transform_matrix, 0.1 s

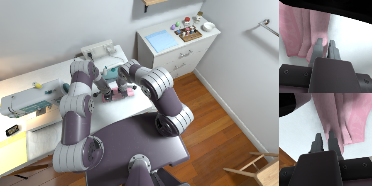R 437 -40 54, 1 -1 -100, 99 -15 1, 16. L 447 88 49, -1 -1 -100, -99 15 1, 15. Base. Camera -1 -20 924, 43 -15 -89, -32 -95 0
right matrix: 0.149 0.989 0.007 0.437 0.989 -0.149 -0.005 -0.040 -0.004 0.008 -1.000 0.054; gripper: 0.016
left matrix: -0.154 -0.988 -0.008 0.447 -0.988 0.154 -0.009 0.088 0.010 0.007 -1.000 0.049; gripper: 0.015
base: 0.000 0.000 0.000

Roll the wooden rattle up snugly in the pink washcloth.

right matrix: 0.148 0.989 0.002 0.451 0.989 -0.148 -0.005 -0.042 -0.004 0.002 -1.000 0.047
left matrix: -0.154 -0.988 -0.013 0.462 -0.988 0.154 -0.006 0.086 0.008 0.011 -1.000 0.045; gripper: 0.016
